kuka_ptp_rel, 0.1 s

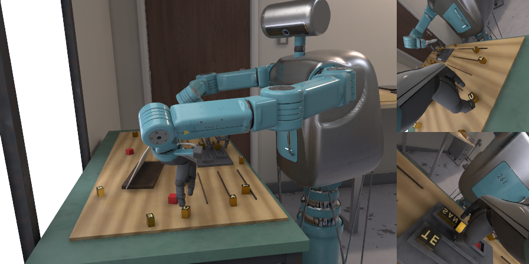R joints 95 22 -91 95 120 -98 -105, 382 -86 39, 0 0 -100, -100 0 0, 27, tips 15 18 124, 15 76 126, 6 44 74. L joints 97 45 -86 40 120 -106 -116, 543 400 64, 0 0 -100, 41 91 0, 27, tips 15 -18 124, 15 -76 125, 6 -44 74. Torso joints 226. Base. Camera 587 1141 401, -10 -97 -24, -99 12 -4

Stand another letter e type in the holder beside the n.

R: GRIP(24.7)
R: SET_thumb({thumb_x -0.1, thumb_y 1.9, thumb_z 0.0})
R: SET_index({index_x 0.0, index_y -3.8, index_z -1.0})
L: PTP_REL {A1 0.00, A2 0.03, A3 0.00, A4 0.07, A5 0.01, A6 0.01, A7 0.03}
L: GRIP(27.0)
